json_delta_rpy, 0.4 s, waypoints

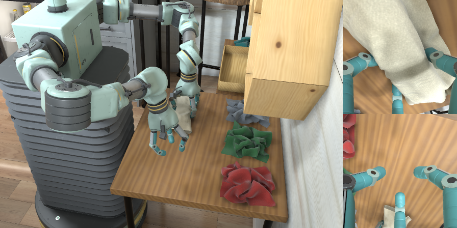R 462 -240 110, 25 0 -97, -93 26 -25, 50, tips 0 -33 146, 29 16 146, -28 17 147. L 460 78 18, 0 0 -100, -100 -1 0, 67, tips 0 49 146, 30 -23 145, -30 -23 145. Base. Camera 618 -999 846, -16 77 -62, 98 20 0

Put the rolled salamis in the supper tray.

{"right": {"position": {"x": 0.0, "y": -0.1, "z": 0.0}, "thumb": {"thumb_x": 0.0, "thumb_y": -0.8, "thumb_z": 0.0}, "index": {"index_x": -0.1, "index_y": -0.2, "index_z": 0.0}, "middle": {"middle_x": -0.1, "middle_y": -0.8, "middle_z": -0.2}}, "left": {"position": {"x": 0.0, "y": -0.1, "z": 0.1}, "grip": 0.35, "thumb": {"thumb_x": 0.0, "thumb_y": -17.0, "thumb_z": -2.0}, "index": {"index_x": -8.5, "index_y": 9.9, "index_z": -1.9}, "middle": {"middle_x": 8.7, "middle_y": 11.2, "middle_z": -2.6}}}
